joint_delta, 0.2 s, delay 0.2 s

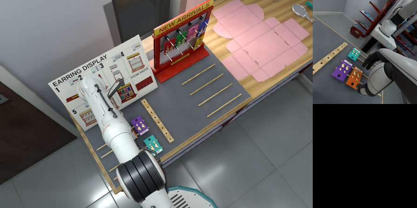R joints 2 52 68 -43 121 136, 603 -44 70, -1 0 -100, -100 -1 1, 71, tips 21 20 177, 34 112 178, 9 112 178, -14 57 94, -30 56 84. Torso joints 573. Base. Camera 309 -17 1096, 30 -20 -93, -56 -83 0

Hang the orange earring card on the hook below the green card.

R500520503519466520501t500500500i500499500m500500500r500500500l500500500 B500500500
